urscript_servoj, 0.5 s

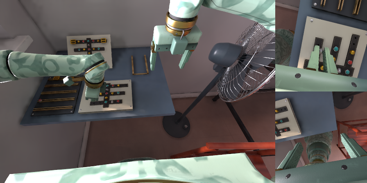R joints 104 35 -80 113 -124 125 35, 421 -128 242, 0 0 -100, 0 -100 0, 90. L joints 93 32 -104 110 -144 117 -49, 428 180 56, 1 33 -94, 100 -1 1, 11. Torso joints 310. Base. Camera 148 -6 505, 55 -4 -83, -8 -100 0
servoj([1.8212, 0.6180, -1.3996, 1.9781, -2.1603, 2.1819, 0.6184]) # right
rq_move(47) # right
servoj([1.6149, 0.5522, -1.8078, 1.9212, -2.5074, 2.0421, -0.8523]) # left
rq_move(230) # left
set_torso([0.310])
set_base([0.000, 0.000, 0.0000])

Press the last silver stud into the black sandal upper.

servoj([1.5786, 0.4906, -1.8083, 1.8958, -2.5186, 2.0340, -0.8040]) # left
rq_move(255) # left
set_base([0.000, 0.000, -0.0005])
